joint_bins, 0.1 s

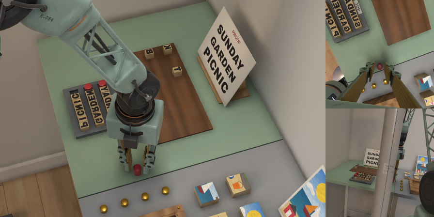R joints -19 29 127 0 24 -42, 583 188 41, 0 0 -100, 87 -50 0, 35. Torso joints 16. Camera 397 -495 1274, 20 55 -81, 94 -33 1

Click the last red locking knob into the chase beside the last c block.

128 128 128 128 128 128 14 128
